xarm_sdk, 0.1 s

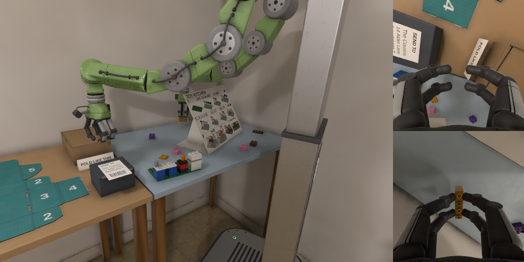R 590 -249 72, 0 0 -100, -44 90 0, 9, tips 18 -11 146, 18 14 145, -18 13 146, -18 -12 145. L 542 366 123, -1 0 -100, 100 -4 -1, 23, tips 19 19 130, 18 -20 130, -18 -19 131, -18 19 131. Base. Camera -192 875 467, 49 -80 -34, -85 -53 3
right.set_servo_cartesian([589.8, -249.4, 72.5, 179.9, 0.3, -154.0])
right.set_gripper_position(60)
right.move_thumb(18.3, -10.8, 145.6)
right.move_index(18.4, 14.1, 145.4)
right.move_middle(-18.4, 12.6, 145.7)
right.move_ring(-18.4, -12.3, 145.5)
left.set_servo_cartesian([541.7, 365.6, 122.8, -179.4, 0.1, 87.9])
left.set_gripper_position(155)
left.move_thumb(18.5, 19.3, 130.4)
left.move_index(18.4, -19.7, 130.2)
left.move_middle(-18.4, -18.9, 130.5)
left.move_ring(-18.4, 19.3, 130.7)
base.move(0.0, 0.0, 0.0)

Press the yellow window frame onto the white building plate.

right.set_servo_cartesian([590.0, -248.8, 79.6, 179.8, 0.2, -153.9])
right.set_gripper_position(0)
right.move_thumb(18.3, 15.6, 129.8)
right.move_index(18.4, -22.8, 122.4)
right.move_middle(-18.4, -24.9, 121.3)
right.move_ring(-18.4, 25.3, 121.8)
left.set_servo_cartesian([541.8, 365.5, 122.8, -179.3, 0.1, 87.9])
left.set_gripper_position(153)
left.move_thumb(18.5, 19.4, 130.4)
left.move_index(18.4, -19.2, 130.3)
left.move_middle(-18.4, -18.8, 130.1)
left.move_ring(-18.4, 19.3, 130.0)
base.move(0.2, -0.1, 0.0)
